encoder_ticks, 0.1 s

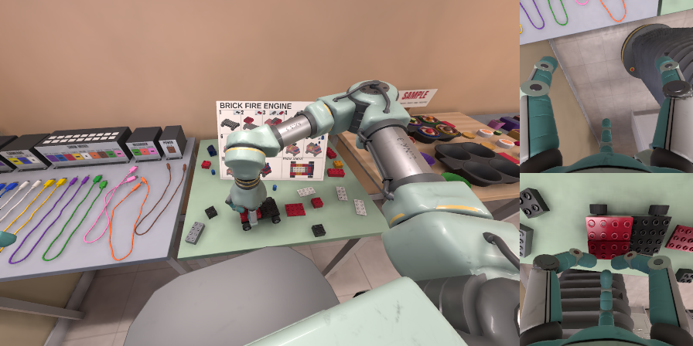R joints 99 27 -102 126 -118 95 12, 379 -82 73, 3 0 -100, -54 -84 -1, 20, tips 0 -24 133, 14 8 133, -12 7 133. L joints 132 74 -92 124 -120 151 -86, 299 368 290, 0 0 -100, 17 -99 0, 142, tips 0 82 147, 71 -41 147, -71 -41 147. Torso joints 269. Base. Head -18 45. Camera 102 -23 527, 67 -22 -71, -31 -95 0
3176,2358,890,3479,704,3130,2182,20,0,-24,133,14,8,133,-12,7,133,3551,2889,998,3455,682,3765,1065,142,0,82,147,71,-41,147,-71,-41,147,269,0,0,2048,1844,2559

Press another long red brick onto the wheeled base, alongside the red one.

3173,2360,889,3469,709,3128,2171,12,0,-14,133,12,7,133,-11,7,132,3551,2889,998,3455,682,3765,1065,142,0,82,147,71,-41,147,-71,-41,147,269,0,0,2048,1845,2559
